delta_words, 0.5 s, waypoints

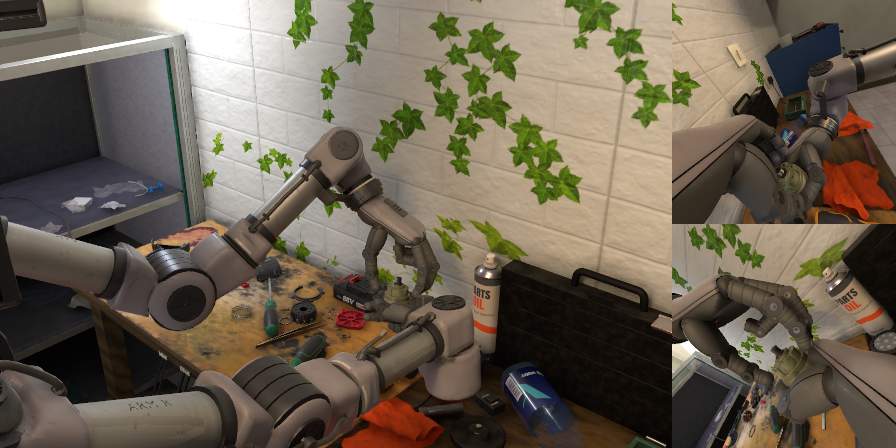R 31 606 985, -84 7 54, 54 16 83, 3, tips 28 65 99, 26 105 125, 5 60 123, -11 54 122, -40 102 103. L 78 565 966, -4 98 -21, -94 4 33, 51, tips 15 -14 124, 23 -79 125, 5 -80 125, -11 -40 66, -27 -38 59. Base. Camera 1462, -1 43 90, 100 3 0

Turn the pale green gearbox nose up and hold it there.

R right 0 tipaway 0 close 3t500519474i500500500m500493497r500500500l500499501 L right 1 up 34 away 6t500501500i500500500r500500500l500500500
